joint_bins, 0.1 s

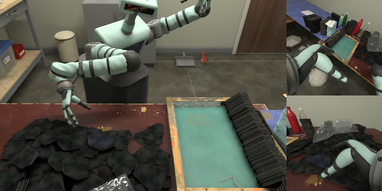R joints 130 25 97 129 -1 -130 1, 489 -515 104, 64 31 -70, 49 -87 6, 81, tips 13 -10 103, 18 89 104, 3 90 105. L joints 134 67 -35 92 -117 122 -118, 509 97 382, -11 -79 -61, -92 -15 36, 81, tips 13 10 103, 18 -89 104, 3 -89 105. Torso joints 38. Camera 1084 -772 679, -56 55 -62, 70 71 0

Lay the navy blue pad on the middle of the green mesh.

128 128 128 128 128 128 128 255 128 128 128 128 128 128 128 128 128 128 128 128 128 128 128 128 255 128 128 128 128 128 128 128 128 128 128
